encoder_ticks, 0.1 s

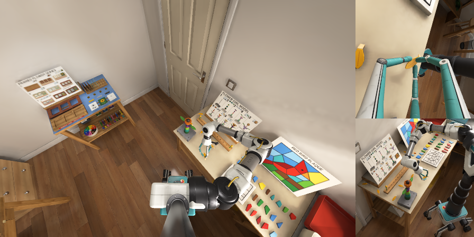R joints 72 55 -104 98 -84 88 100, 290 -247 56, -55 -3 -84, -46 84 27, 16, tips 0 -16 199, 8 5 197, -15 10 200. Torso joints 417. Base. Camera 52 -8 1155, 49 1 -87, 2 -100 0
2864,2670,865,3167,1093,3047,3188,16,0,-16,199,8,5,197,-15,10,200,417,0,0,2048

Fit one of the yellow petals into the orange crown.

2937,2683,889,3232,1096,3061,3247,0,0,-10,198,8,5,197,-8,1,196,417,0,0,2048
